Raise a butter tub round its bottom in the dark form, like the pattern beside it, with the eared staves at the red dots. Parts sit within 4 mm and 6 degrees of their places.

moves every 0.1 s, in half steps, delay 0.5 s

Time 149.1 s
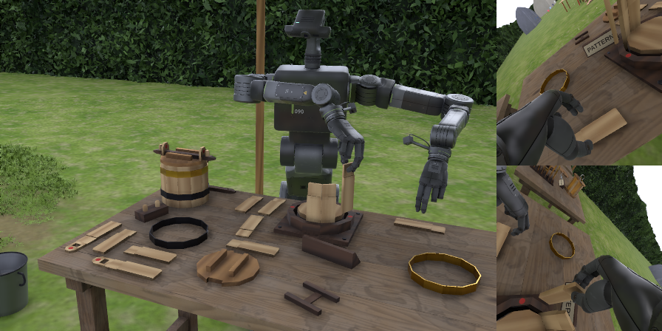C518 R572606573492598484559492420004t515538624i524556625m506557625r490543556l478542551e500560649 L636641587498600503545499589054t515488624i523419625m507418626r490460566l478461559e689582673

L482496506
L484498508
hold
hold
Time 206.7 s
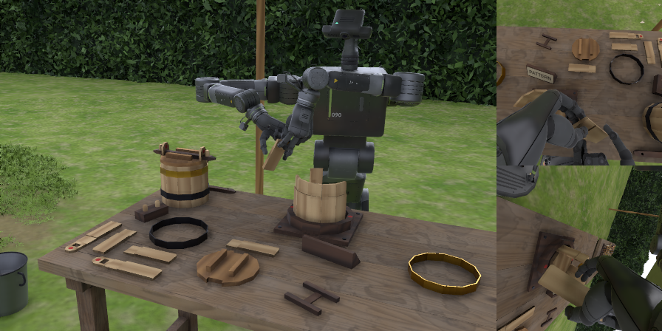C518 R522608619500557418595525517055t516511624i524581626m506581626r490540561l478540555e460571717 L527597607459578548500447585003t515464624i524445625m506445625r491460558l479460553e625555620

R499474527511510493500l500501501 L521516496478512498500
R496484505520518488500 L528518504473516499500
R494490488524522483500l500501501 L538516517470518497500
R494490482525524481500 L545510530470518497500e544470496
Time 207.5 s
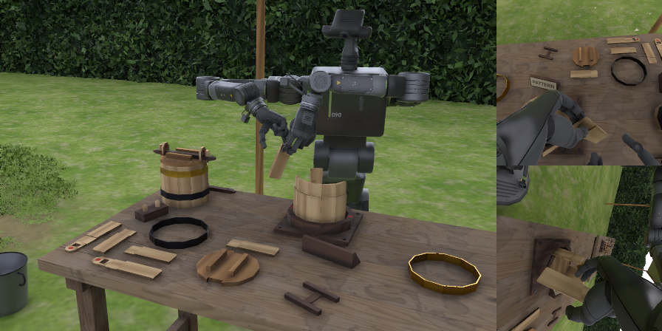C518 R521604623497564423598517511054t515512624i524581626m506581626r490540566l479539559e460570721 L532601607464585538507462592003t515464624i524445625m506445625r490457556l478458551e630555619

R488490499518532486500 L591496523472520491500e568470505
R490490503517532488500 L589502506473520489500
R492492504516534490500 L576518491476520486500
R493492502515532494500 L555528482478518486500
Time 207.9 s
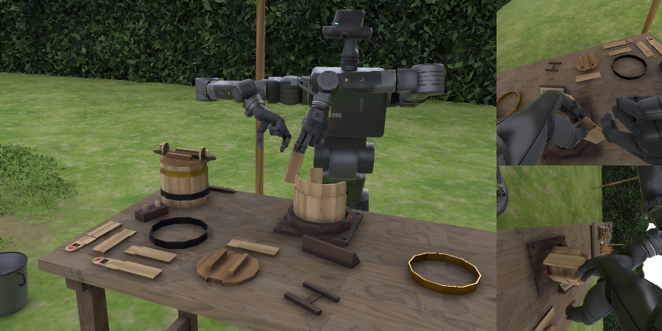C518 R519603620493577436600504493054t515512624i524581626m506581626r490540566l479539559e460571716 L544602615472593522520483597003t515464624i524444625m506445625r490457556l478458551e640549618

R497494500510520497500 L530522485486510489500
R500498500503508500500
hold
hold
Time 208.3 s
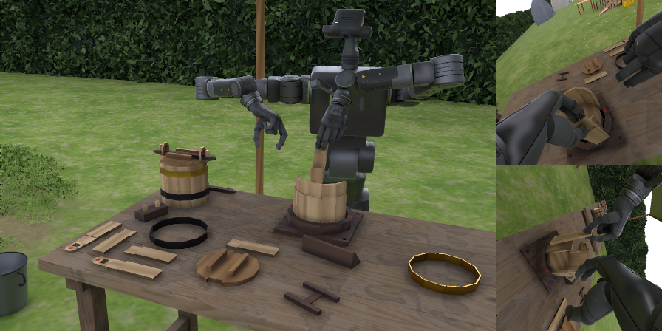C518 R515601621487586451594496467054t515512624i524581626m506581626r490540566l479539559e460570715 L564603617482598504534503594003t515464624i524444625m506445625r490457556l478458551e657543619

Lt500489497i499504499
hold
L503498500
R504498501 L504498498
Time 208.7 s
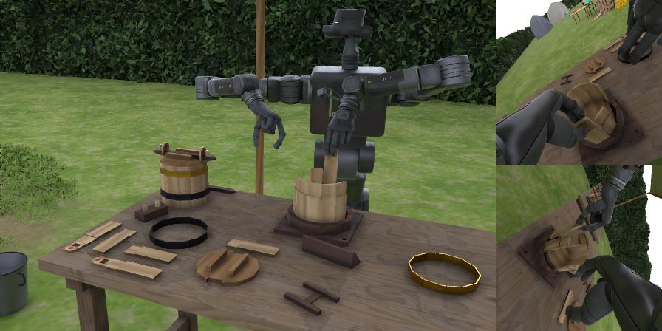C518 R515601621483588456591497459054t515512624i524581626m506581626r490540566l479539559e460570714 L567606615487599498539506592003t515464624i524444625m506445625r490457556l478458551e659543619

hold
hold
hold
L504510498499510502500
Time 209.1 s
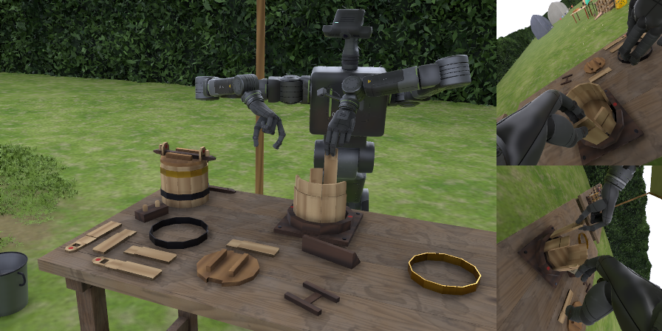C518 R515601621483588456591497459054t515512624i524581626m506581626r490540566l479539559e460570714 L567606615487599498539506592004t515464625i524444625m506445625r490457556l478458551e659543619

L504520495499516504500
L503524492498512503500
L500518490
L497514490
L495514491e494502498
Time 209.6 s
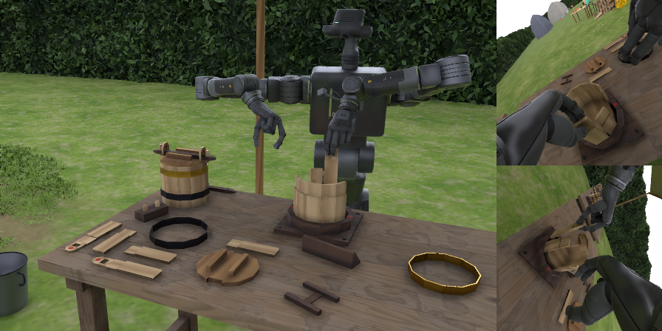C518 R515601621483588456591497459054t515512624i524581626m506581626r490540566l479539559e460570714 L567606615487599498539506592004t515463625i524444625m506445625r490457556l478458551e660544619

L496514489
L497514490
L499516494
L501518498
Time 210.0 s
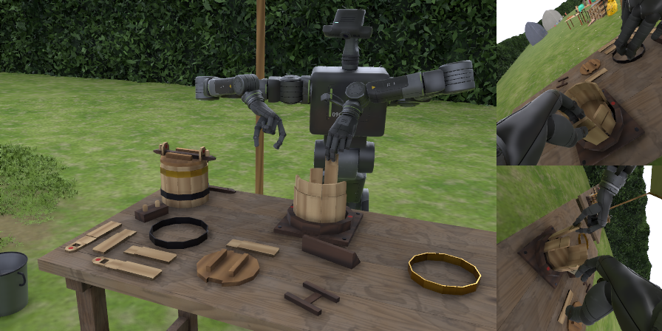C518 R515601621483588456591497459054t515512624i524581626m506581626r490540566l479539559e460570714 L568610613486599498546508589004t515463625i524444625m506445625r490457556l478458551e662547618

L501514498503500500500
L501510496504500498500
L499506494507500498500
L498504496507500498500t499489496
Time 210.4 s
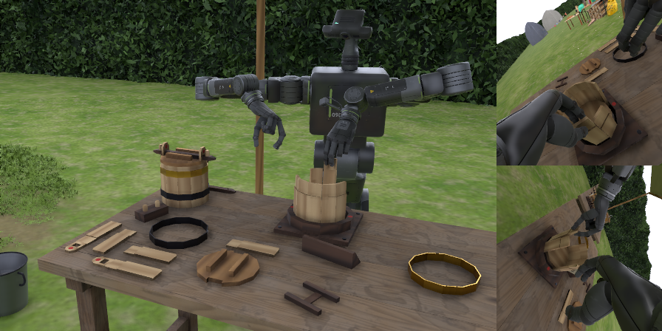C518 R515601621483588456591497459054t515512624i524581626m506581626r490540566l479539559e460570714 L566613611486599498546508589004t515463625i524444625m506445625r490457556l478458551e661549617

hold
hold
hold
R489496504501514496500 L502510501
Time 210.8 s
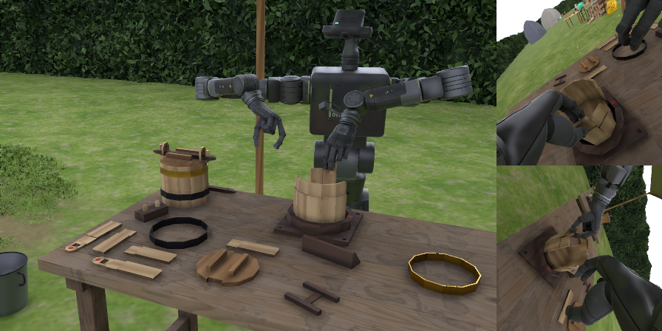C518 R515601621483588456591497459054t515512624i524581626m506581626r490540566l479539559e460570714 L566617610486599500546506589004t515463625i524444625m506445625r490457556l478458551e660551617

R475492509502530491500 L502522501500502500500t499492498i500503499m500505498
R462488513501536488500 L502524501t500497499i500501499m500502499
R455486515501536488500 L502514501t500501500i500499500m500499500
R446484516501536488500 Lt500501500i500498500
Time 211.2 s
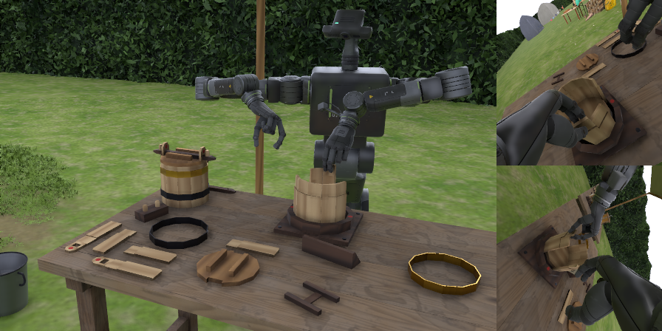C518 R515601621483588456591497459054t515512624i524581626m506581626r490540566l479539559e460570714 L565618610487599503546503589004t515463624i524444625m506445625r490457556l478458551e659551617

R442484518501536488500 Lt500502500i500498500m500498500
R437484519503536490500 Lt500502500i500497500m500497500
R435486518502536491500 L503494500t500505500i500495500m500493500r500501501l500501501
R434486517502536491500e508504539 L503472500t500505500i500494500m500492500r500503503
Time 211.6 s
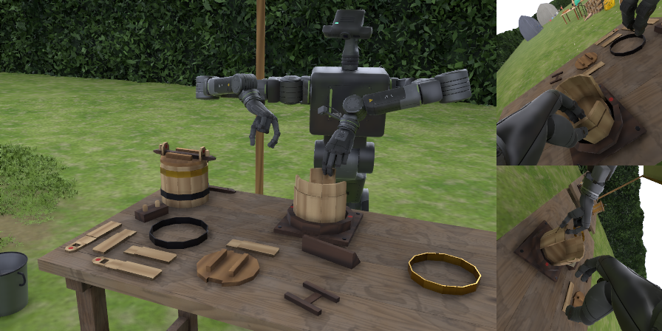C518 R510600622481590460583493445054t515512624i524581626m506581626r490540566l479539559e460570719 L565621610487599503546503589004t515464625i524444625m506445626r490457556l478458551e659554616

R431488517502538491500 L506446499i500495500r500502506l501502505
R432490515500536490500 L525434491r500501504l501501504e530460513
R432496515503536490500 L549438480497502500500r500500503l501502504e556460519
R439496513502536491500 L567452473496504499500r500500502l500501504
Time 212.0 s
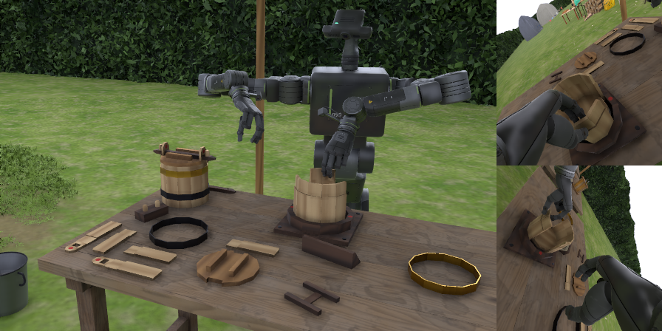C518 R496597626479592467562487423054t515512624i524581626m506581626r490540566l479539559e462569731 L565622610487599503546503589010t515467625i524441625m506442626r490457556l478458551e659554616

R441496510502538491500 L579468473497506498500r500500502l500500504
R445500508502538491500 L586488484500508497500r500500502
R451502507503536492500 L587500492500510497500r500500502
R457502507503536492500 L585510498501512496500r500500502e584512533
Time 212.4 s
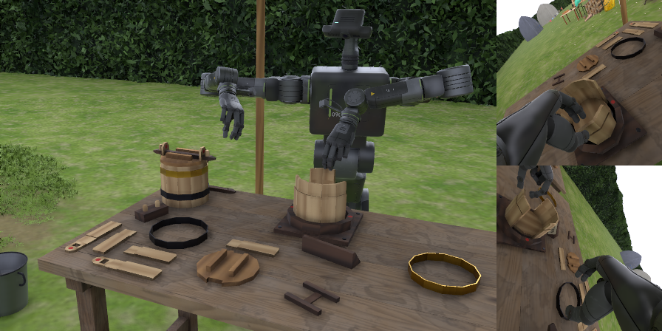C518 R481596630478594474539484409054t515512624i524581626m506581626r490540566l479539559e464570737 L568612609487599503546503588021t515471625i524435625m506435626r490460561l479460555e666547619

R463498504503534492500 L574514502501514496500r500500502e572508534
R479498501502522494500 L546510503
L519504502501504498500
hold
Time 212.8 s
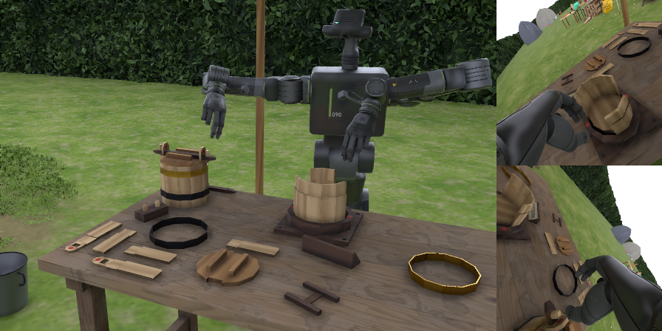C518 R469596632479596481512483402054t515512624i524581626m506581626r490540566l479539559e464569740 L585607604489599501551505586021t515471625i524435625m506435626r490460564l479461559e684547624

hold
hold
hold
hold
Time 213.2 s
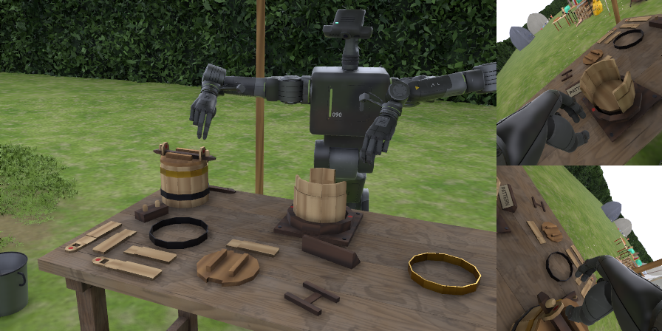C518 R462596633481597487493485401054t515512624i524581626m506581626r490540566l479539559e464569739 L597609605491600502557503582021t515471625i524435625m506435626r490460566l479461560e694549629

hold
L502500497
hold
hold
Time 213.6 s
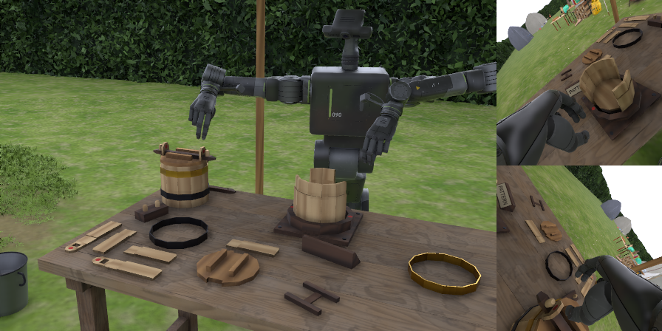C518 R462596633481597487492485401054t515512624i524581626m506581626r490540566l479539559e464569739 L597609605491600503557503582021t515471625i524435625m506435626r490460566l479461560e694549629

hold
B501498503
B503491513
B507481528
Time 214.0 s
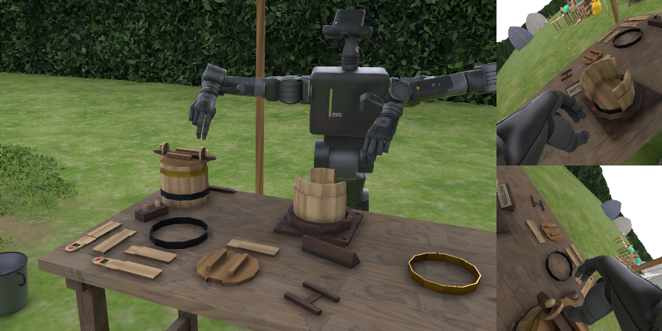C518 R462596633481597487493485401054t515512624i524581626m506581626r490540566l479539559e464569739 L597609605491600503557503582021t515471625i524435625m506435626r490460566l479461560e694549629

B512470543
B516462555
L491500495 B519456563
B520453568
B521451572
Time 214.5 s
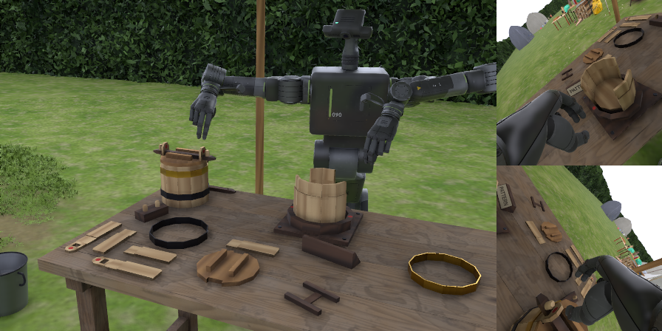C518 R463595629481597486495485401054t515512624i524581626m506581626r490540566l479539559e459569733 L598609605491600502555503583021t515471625i524435625m506435626r490460566l479461560e693549632

B521452572
B520454568
B518459561
B515465552
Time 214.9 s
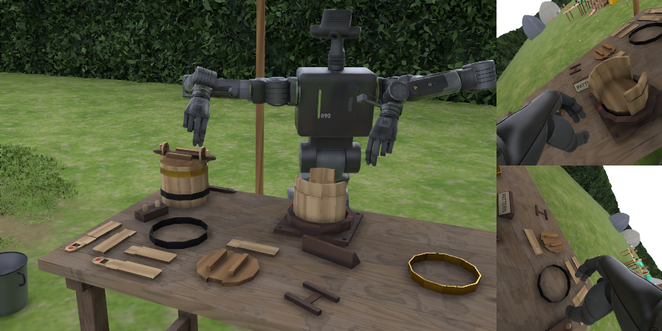C518 R460596606483597484509485402054t515512624i524581626m506581626r490540566l479539559e444569711 L597609601491600501543503590021t515471625i524435625m506435626r490460566l479461560e689549641

B511473540
B507482526
B503492511
hold
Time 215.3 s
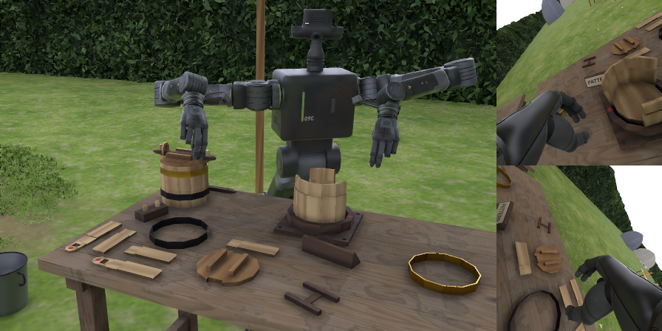C518 R463596572487597481530485406054t515512624i524581626m506581626r490540566l479539559e425569671 L599609597491600499522503597021t515471625i524435625m506435626r490460566l479461560e680549656

hold
R482518496502516497500 B500500501
R459546488506532492500
R442566483507538491500
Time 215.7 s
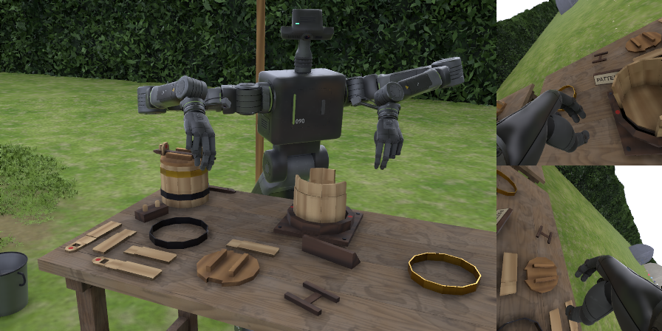C518 R469597552490597480542486410054t515512624i524581626m506581626r490540566l479539559e419569646 L600609594491600498510502600021t515471625i524435625m506435626r490460566l479461560e674549664

R440570483506538492500
R435574482506538492500
R431578481506540492500
R429578480506540492500
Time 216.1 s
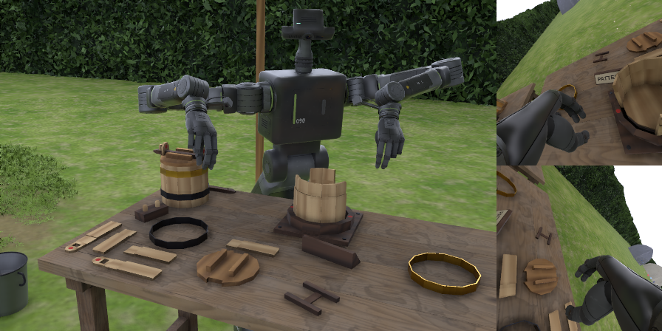C518 R469597552489597480539486409054t515512624i524581626m506581626r490540566l479539559e419569645 L601609595491600498509503600021t515471625i524435625m506435626r490460566l479461560e673549664

R430578478506538492500
R438574479506538492500
R442572480508538493500
R452566483508538493500
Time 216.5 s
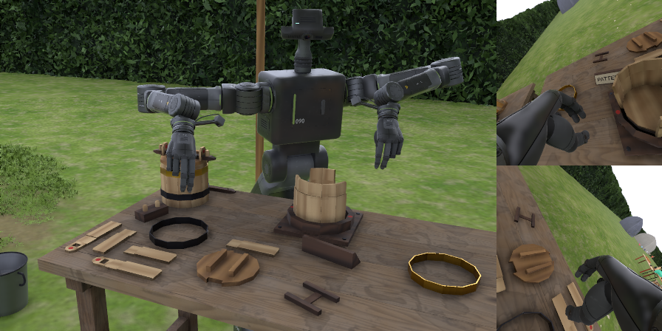C518 R454614548492599489508490401054t515512624i524581626m506581626r490540566l479539559e418568646 L601609594491600498509503600021t515471625i524435625m506435626r490460566l479461560e673549664

R461558488505536494500
R478536493502524497500
hold
hold
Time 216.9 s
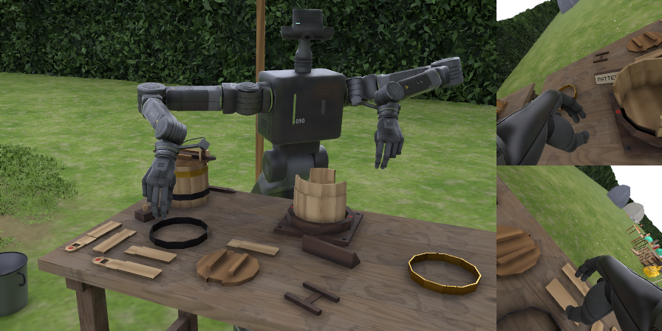C518 R440631544496600496480495402054t515512624i524581626m506581626r490540566l479539559e419568641 L601609594491600498509503600021t515471625i524435625m506435626r490460566l479461560e673549664

hold
hold
hold
hold
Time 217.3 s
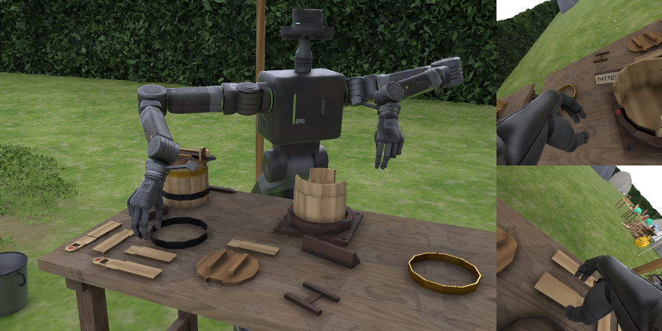C518 R433641541500600500460500408054t515512624i524581626m506581626r490540566l479539559e421569636 L601609594491600498509503600021t515471625i524435625m506435626r490460566l479461560e673549664

R500496500
hold
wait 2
R500536497
R498572496
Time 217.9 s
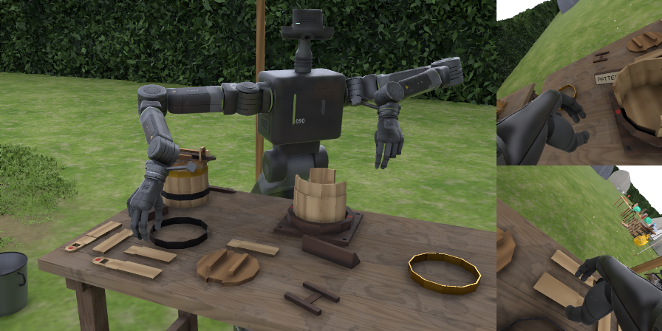C518 R433641541499600500460500408054t515512624i524581626m506581626r490540566l479539559e421569636 L601609594491600498509503600021t515471625i524435625m506435626r490460566l479461560e673549664

R500576497501500498500
R501554498t500503500i500497500m500497500
R503532500t500508500i500491500m500491500
R503520502t500512500i500488500m500487500
R500508503t500511500i500488500m500489500
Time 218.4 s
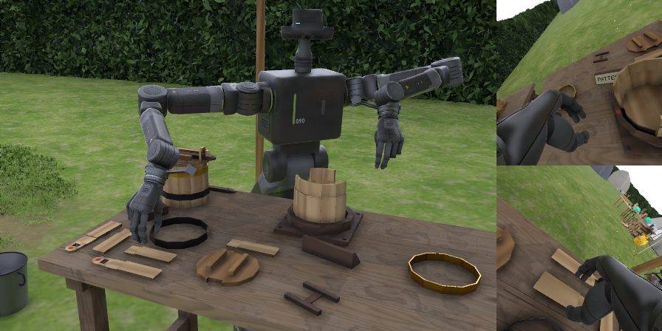C518 R433646541499600500460500408054t515512624i524581626m506581626r490540566l479539559e421570635 L601609595491600498509503600021t515471625i524435625m506435626r490460566l479461560e673549664

R500504503t500500499i499499500m500499500
Rt501504499i499498499m500498499
Rt502510498i499497498m500496498r500500497l500500498
Rt502512498i499495499m500495498l501500497
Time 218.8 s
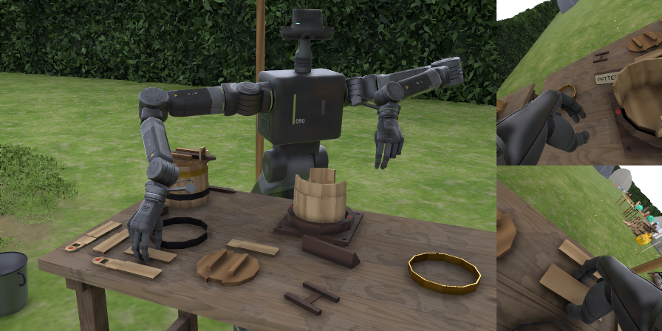C518 R433657540500600500460500408041t515518625i524574626m506574626r490540566l479539559e423572630 L601609594491600498509503600021t515471625i524435625m506435626r490460566l479461560e673549664

R502500504t501512498i499494499m500495499r500500497
R500484503500500500500r500500497l501501498
R502466501r500500497l500500498
R502456501r500500497l500500498
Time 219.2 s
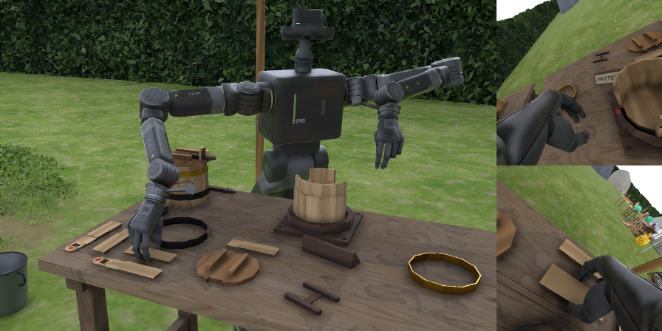C518 R433657540500600500460500408040t515518624i524573625m506573625r490540565l479539559e423572630 L601609594491600498509503600021t515471625i524435625m506435626r490460566l479461560e673549664

R503460502r500500497l500500498
R502476501
Rr500501498l500501498
hold
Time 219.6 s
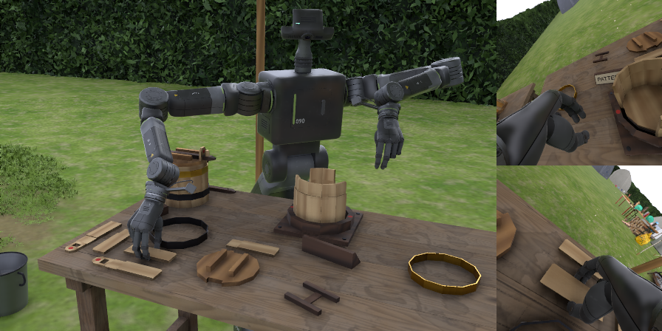C518 R432654540500600500460500408039t515519624i524572625m506573625r490540561l479540555e422571631 L601609594491600498509503600021t515471625i524435625m506435626r490460566l479461560e673549663

hold
R502496501m500495498r500501499l500501499
R512488501498492503500 L502496497502498501500
R532474502494478511500 L503492487506494505500
